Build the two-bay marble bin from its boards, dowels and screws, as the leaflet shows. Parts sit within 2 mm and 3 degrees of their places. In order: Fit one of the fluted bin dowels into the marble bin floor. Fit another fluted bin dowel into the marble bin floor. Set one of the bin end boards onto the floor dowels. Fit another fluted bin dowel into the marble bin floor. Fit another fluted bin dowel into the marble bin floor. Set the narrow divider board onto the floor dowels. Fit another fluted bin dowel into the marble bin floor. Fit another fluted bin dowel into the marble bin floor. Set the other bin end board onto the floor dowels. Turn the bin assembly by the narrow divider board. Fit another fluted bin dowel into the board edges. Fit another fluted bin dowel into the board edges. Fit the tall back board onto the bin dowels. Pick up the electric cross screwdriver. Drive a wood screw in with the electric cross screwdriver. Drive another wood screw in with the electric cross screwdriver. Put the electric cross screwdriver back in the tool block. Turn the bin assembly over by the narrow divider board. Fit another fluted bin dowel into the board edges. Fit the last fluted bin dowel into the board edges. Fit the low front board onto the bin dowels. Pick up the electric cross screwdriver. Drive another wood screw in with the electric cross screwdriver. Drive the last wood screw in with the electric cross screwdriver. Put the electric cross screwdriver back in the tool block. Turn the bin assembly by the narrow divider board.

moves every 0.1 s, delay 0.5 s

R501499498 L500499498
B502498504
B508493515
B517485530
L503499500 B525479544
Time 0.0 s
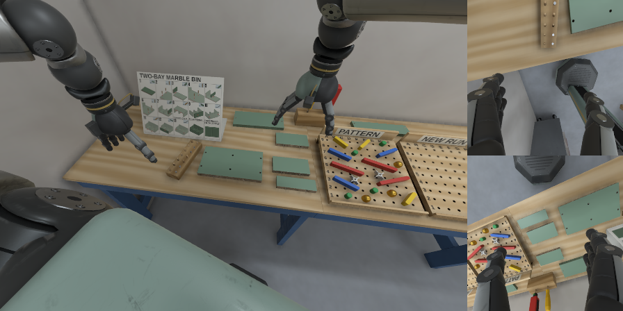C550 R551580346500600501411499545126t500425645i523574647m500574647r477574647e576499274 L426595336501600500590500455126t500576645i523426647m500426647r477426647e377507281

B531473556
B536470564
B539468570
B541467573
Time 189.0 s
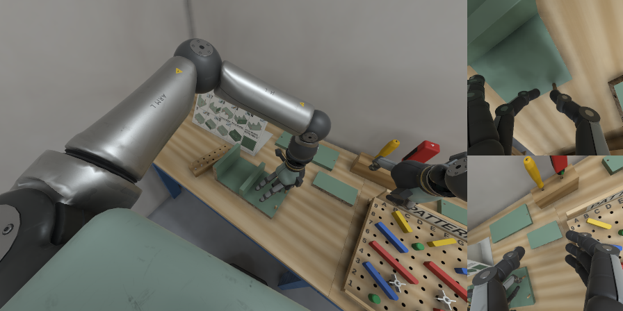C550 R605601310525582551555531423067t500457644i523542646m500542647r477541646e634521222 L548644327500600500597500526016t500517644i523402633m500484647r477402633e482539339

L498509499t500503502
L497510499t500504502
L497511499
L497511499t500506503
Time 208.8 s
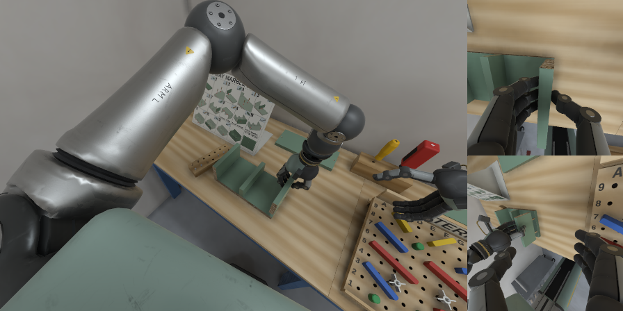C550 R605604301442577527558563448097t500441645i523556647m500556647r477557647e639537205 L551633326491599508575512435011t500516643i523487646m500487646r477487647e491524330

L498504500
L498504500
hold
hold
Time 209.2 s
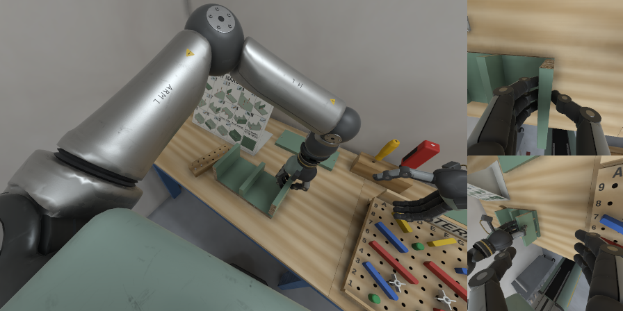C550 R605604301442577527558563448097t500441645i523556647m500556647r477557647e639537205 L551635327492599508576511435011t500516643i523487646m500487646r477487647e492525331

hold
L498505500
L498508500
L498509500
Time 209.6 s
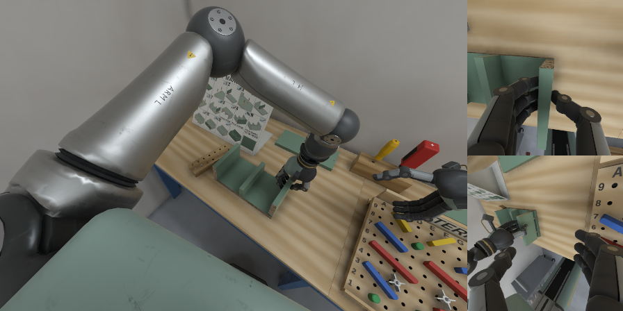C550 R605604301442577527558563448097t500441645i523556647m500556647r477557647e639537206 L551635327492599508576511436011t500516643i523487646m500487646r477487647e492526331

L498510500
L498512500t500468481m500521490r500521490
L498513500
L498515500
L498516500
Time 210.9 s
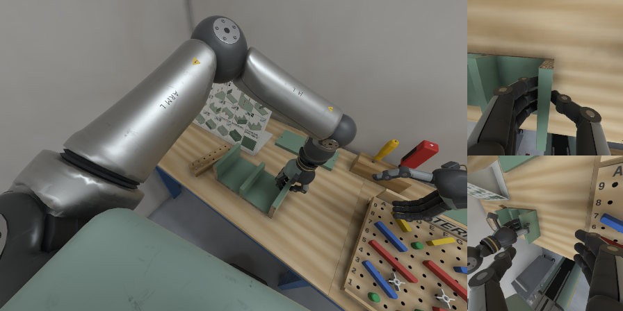C550 R606604302442577528558563448097t500441645i523556647m500556647r477557647e640537207 L552639328492599508576511436011t500515642i523486646m500486646r477487646e494529332

L499486499i500500499
L496474500t500500499i500499499m500499499r500499499
L483467502t500502499i500497499m500498499r500498499
L467471505t500507501i500493500m500493500r500493500e470476506
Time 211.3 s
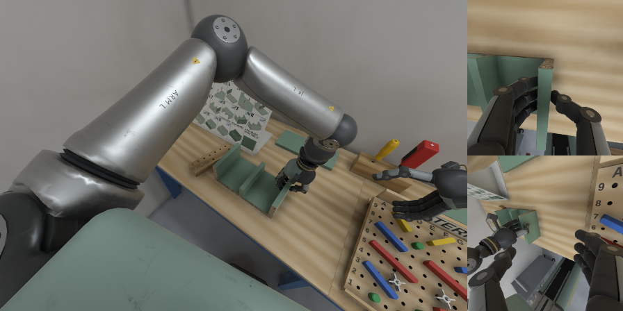C550 R606604302442577527558563448097t500441645i523556647m500556647r477557647e639537206 L551638327492599509575512435013t500516642i523485647m500485646r477486647e493528331

L455480509t500508502i500492500m500492500r500492500
L448490511i500494501m500494501
L445495511499500501500r500496500
L446496510t500501501
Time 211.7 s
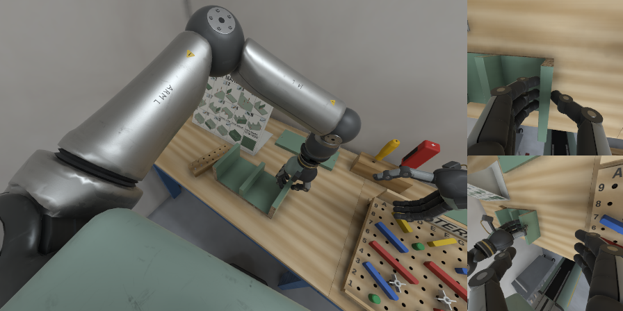C550 R605604301442577527558563448097t500441645i523556647m500556647r477557647e639537205 L550631327493599508576511436016t500518642i523484646m500484646r477485646e488522331

L446495510t500501501m500499500
L447495510
L450495510e453496500
L456496509499500500500e458496497
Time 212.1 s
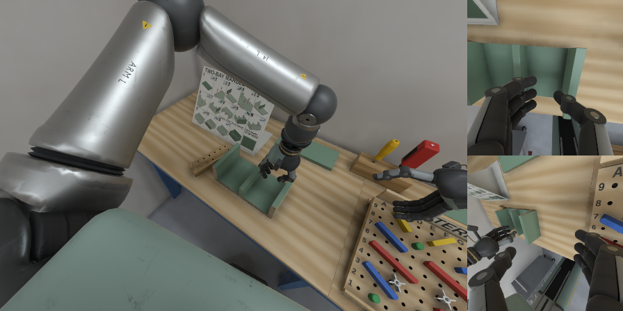C550 R605604301442577527558563448097t500441645i523556647m500556647r477557647e639537205 L531624331493599508576511436030t500524644i523477646m500477646r477478646e469515337

L468497506
L479498504
L490499501
hold
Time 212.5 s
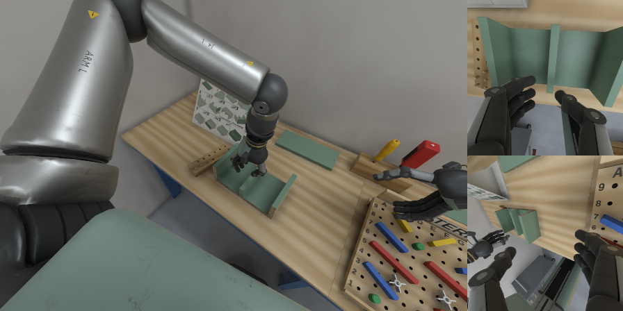C550 R606604301442577527558563448097t500441645i523556647m500556647r477557647e639537205 L508622337492599508576511436032t500526645i523476647m500476647r477476646e446513338

hold
hold
hold
hold
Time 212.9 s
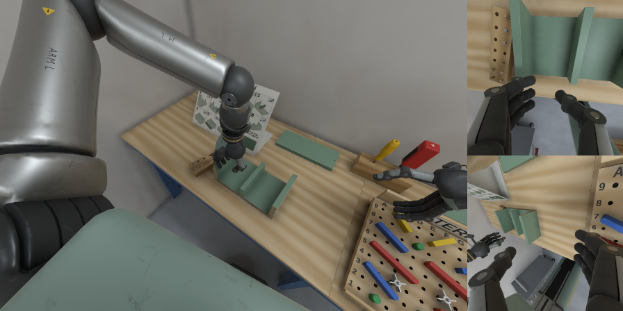C550 R606604301442577527558563448097t500441645i523556647m500556647r477557647e640537205 L496621340492599507576511436032t500526645i523476647m500476647r477476646e436513337

B501503505
B503511519
B506521537
L495501503 B509529551
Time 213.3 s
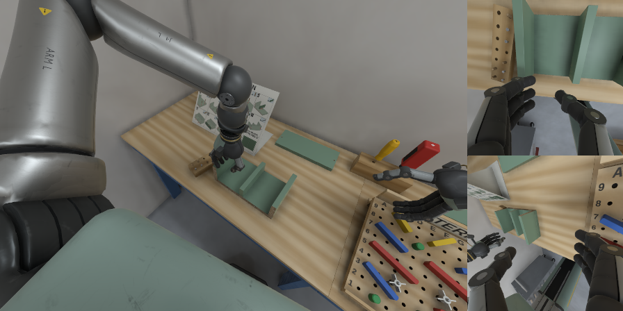C550 R606604301442577527558563448097t500441645i523556647m500556647r477557647e639537205 L496621339492599507576511436032t500526645i523476647m500476647r477476646e437513337

B510532555
B508529549
B505519533
B502507513
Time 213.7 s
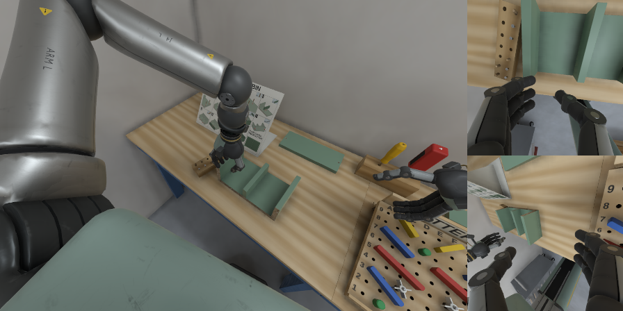C550 R605604302441576528558563448098t500441645i523556647m500557647r477557647e637537207 L495620340491599508576512436032t500526645i523476647m500476647r477476646e434513339

hold
hold
hold
hold
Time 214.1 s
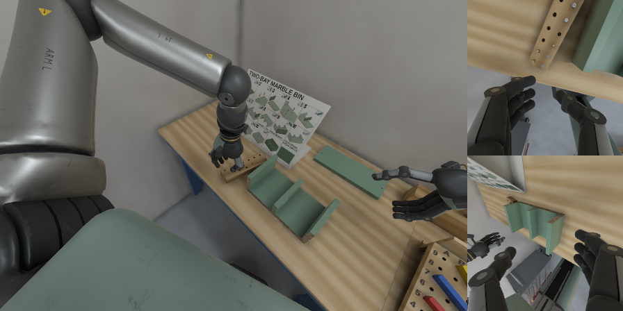C551 R606604300442577527559562448098t500441645i523556647m500557647r477557647e641537203 L497621339493600507576510436032t500526645i523476647m500476647r477476646e438513335

L495501502
hold
hold
hold
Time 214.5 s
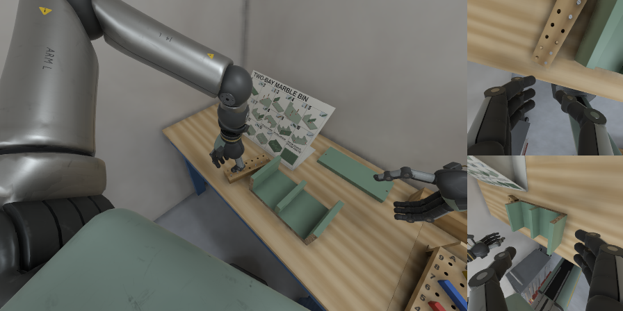C550 R605604301442576528558563448098t500441645i523556647m500557647r477557647e638537206 L496620340492599508576511436032t500526645i523476647m500476647r477476646e435513338

hold
R489504505497500499500t500503500i500499500m500499500r500499500
R477510512494500497500t500507500i500495500m500495500r500495500
R467515517489500495500t500510500i500492500m500492500r500492500
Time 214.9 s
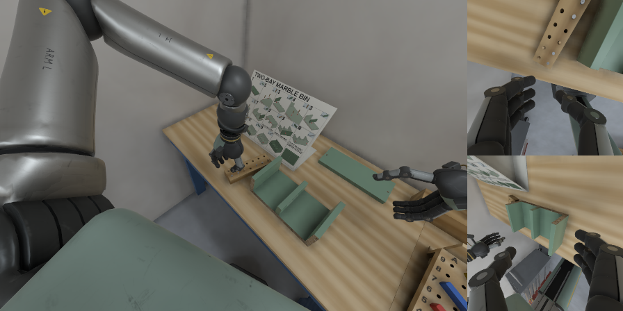C550 R606604301442577527558563448098t500441645i523556647m500557647r477557647e640537205 L496621339492599507576511436032t500526645i523476647m500476647r477476646e437513337

R462517520485501493500t500511500i500489500m500489500r500489500
R458519522483501491500i500489500m500488500r500489500
R459519522482502489500t500506500i500489500m500488500r500489500
R459519521481502488500t500504500i500488500m500488500r500489500e464487577
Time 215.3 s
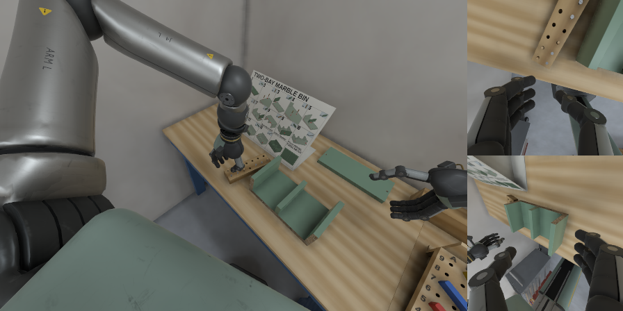C550 R601606304443579524559559446095t500443645i523555647m500556647r477556647e639536211 L496621340492599507576511436032t500526645i523476647m500476647r477476646e436513338

R459519521481502488500t500505500i500488500m500488500r500488500
R459519521483502488500t500507500i500495500m500495500r500490500
R460521520485502488500t500508500i500495500m500495500r500495500
R465523515488501490500t500510500i500497500m500497500r500497500
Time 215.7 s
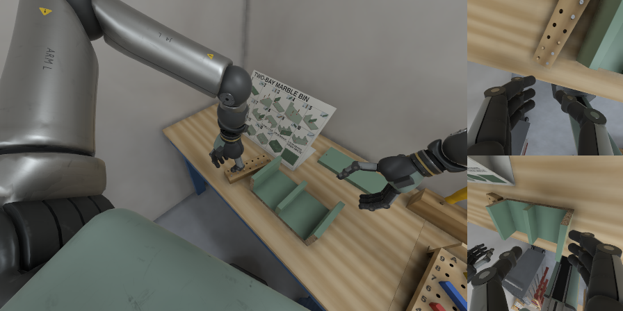C550 R585615313453588503564536432072t500453645i523543647m500543647r477543647e633531238 L496621339492599507576511436032t500526645i523476647m500476647r477476646e437513337

R471523509492501493500t500503499r500497499
R482519502496501496500t500515497i500490498m500490498r500490498
R493514496t500502500i500499500m500499500r500499500
R499508495t500501500i500499500r500501500
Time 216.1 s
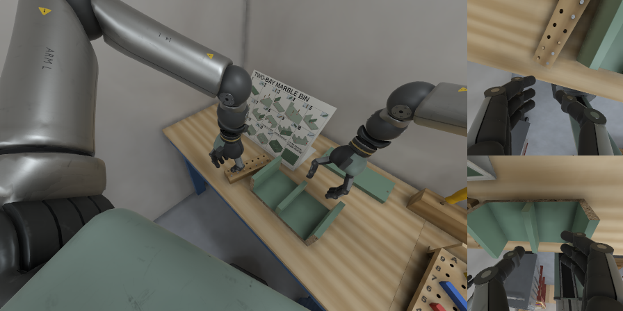C550 R569624322469593480565505424057t500459645i523534647m500533647r477532647e612530268 L496621339492599507576511436032t500526645i523476647m500476647r477476646e437513337

Rt500499501i500503501r500504501
Ri500502500
hold
R499500499
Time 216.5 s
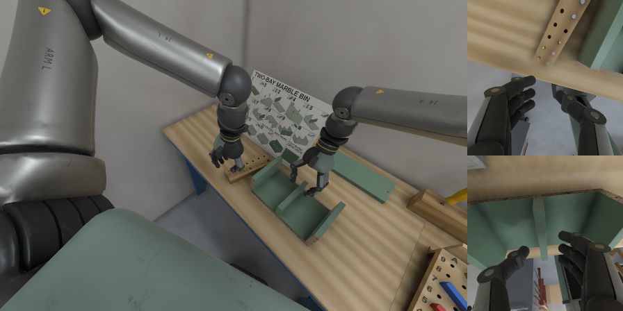C550 R561632324475593472564494424040t500469644i523527646m500527646r477526646e602535278 L496621339492599507576511436032t500526645i523476647m500476647r477476646e437513337

R498505498
R495511497500499501500
R494515497
R494516497
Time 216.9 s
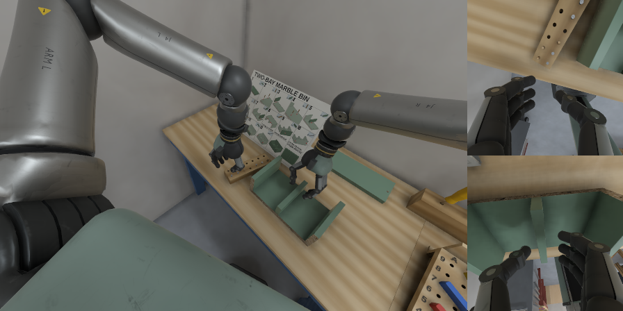C550 R561633324475593472564495424045t500467645i523530647m500530647r477530647e602535278 L496621339492599507576511436032t500526645i523476647m500476647r477476646e437513337

R495514496
R496513494
R497510494
R498508496
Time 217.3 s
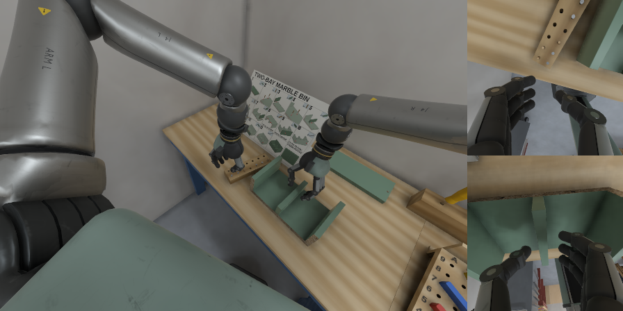C550 R559636323475593472565495424045t500468645i523530647m500530647r477530647e601537279 L496621339492599507576511436032t500526645i523476647m500476647r477476646e437513337

R498506497
R499504498
hold
hold
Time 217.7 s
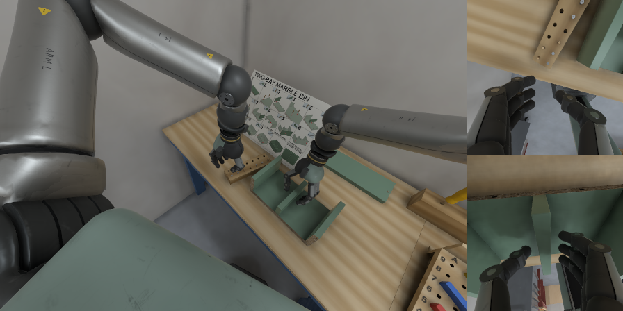C550 R557643322475593472565495424045t500468645i523530647m500530647r477530647e601541280 L496621339492599507576511436032t500526645i523476647m500476647r477476646e437513337

hold
Rt500504500i500497500m500496500r500496500
R500500498t500505500i500495500m500495500r500495500
Rt500505500m500495500r500495500
